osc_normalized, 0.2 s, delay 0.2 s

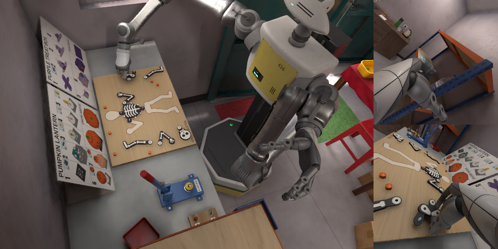R 598 -489 37, 2 3 -100, 61 79 4, 12, tips 16 30 122, 19 67 123, 7 48 68, -11 45 61. L 555 377 575, 99 -14 -3, -14 -99 7, 104, tips 9 10 133, 25 -112 135, 7 -113 135, -11 -113 131. Base. Camera 899 433 1108, -34 -40 -85, -85 51 11

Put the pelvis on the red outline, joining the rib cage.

[-0.017, 0.175, 0.065, -0.001, 0.001, -0.282, 1.00, 0.000, 0.000, 0.000, 0.000, 0.000, 0.000, 0.000, 0.000, 0.000, 0.000, 0.000, 0.000, 0.000, 0.000, 0.000, 0.000, 0.000, 0.000, -1.00, 0.000, 0.000, 0.000, 0.000, 0.000, 0.000, 0.000, 0.000, 0.000, 0.000, 0.000, 0.000, 0.000, 0.000, 0.000]
